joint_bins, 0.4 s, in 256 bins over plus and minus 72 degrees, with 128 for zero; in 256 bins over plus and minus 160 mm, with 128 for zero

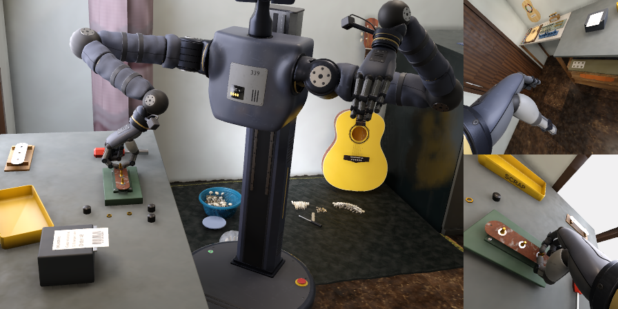R joints 102 48 -120 132 55 -96 136, 431 -240 37, 0 0 -100, 66 -75 0, 2, tips 18 34 106, 19 57 108, 6 44 72, -10 40 64, -21 39 57. L joints 22 92 26 118 97 -99 29, 374 411 345, 0 0 -100, -100 0 0, 96, tips 15 12 123, 21 -106 124, 4 -106 125, -13 -107 122, -28 -104 102. Torso joints 588. Camera 1607 669 740, -83 -39 -40, -45 89 6

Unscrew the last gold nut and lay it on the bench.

140 159 113 135 103 185 44 0 128 131 127 128 125 127 128 128 125 128 128 125 128 128 126 128 128 128 128 128 128 128 255 128 128 128 128 128 128 128 128 128 128 128 128 128 128 128 128
